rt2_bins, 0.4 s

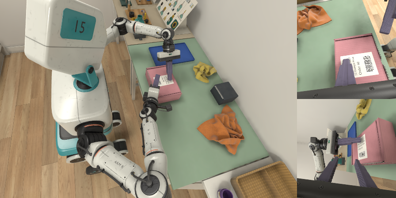R 411 28 174, 46 84 -28, -10 -26 -96, 55. L 531 88 93, 3 -58 -82, -100 -1 -3, 0. Base. Camera 160 -425 844, 23 46 -86, 95 -28 10

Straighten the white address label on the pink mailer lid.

0 140 94 155 89 99 180 136 100 128 127 128 128 128 255 128 128 128
